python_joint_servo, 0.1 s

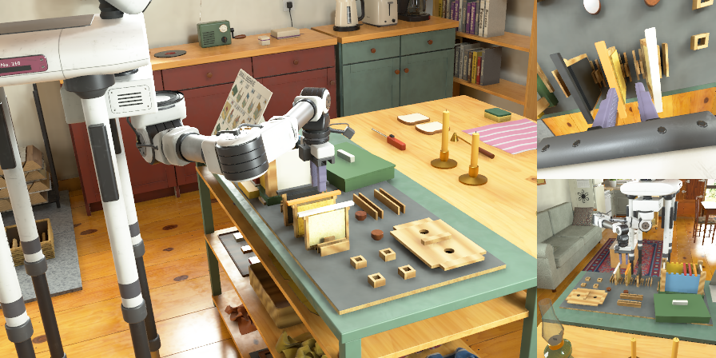R joints 71 98 -84 127 -80 90 49, 620 -42 165, 1 1 -100, 14 -99 -1, 28. Torso joints 647. Base. Camera 236 -1453 807, 16 91 -39, 98 -21 -7
arm.servo_j([1.236, 1.705, -1.460, 2.213, -1.400, 1.565, 0.848])
arm.gripper.move(0.028)
torso.move(0.647)
base.move(0.000, 0.000, 0.000)

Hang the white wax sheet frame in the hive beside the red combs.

arm.servo_j([1.319, 1.687, -1.485, 2.189, -1.432, 1.563, 0.739])
